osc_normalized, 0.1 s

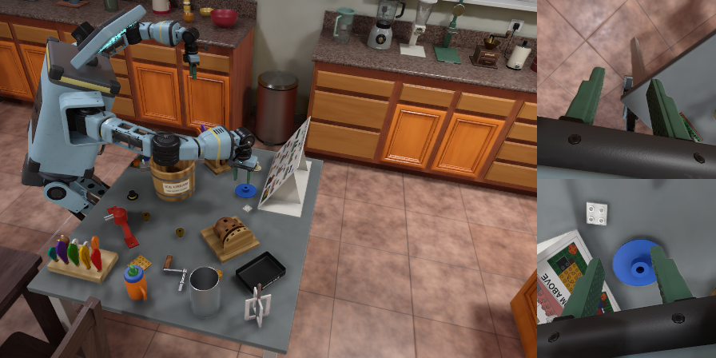R 585 -484 136, -1 0 -100, -72 69 1, 48. L 598 251 284, 0 0 -100, -1 -100 0, 44. Base. Camera 73 -1683 1202, 37 69 -63, 90 -42 7

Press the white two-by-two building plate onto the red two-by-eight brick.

[0.012, -0.073, -0.070, -0.001, -0.003, -0.104, 0.13, 0.000, 0.000, 0.000, 0.000, 0.000, 0.000, 0.20, 0.000, 0.000, 0.000]
